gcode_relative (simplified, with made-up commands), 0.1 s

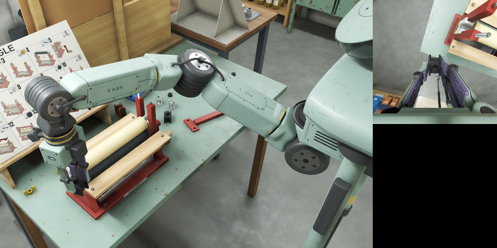R 591 471 262, 1 1 -100, 34 -94 0, 27. Base. Camera 44 703 928, 48 -56 -67, -76 -65 0

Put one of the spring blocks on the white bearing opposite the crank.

G91 G1 X2.1 Y-1.6 Z15.9 A0.0 B0.0 C-0.5 S0.0
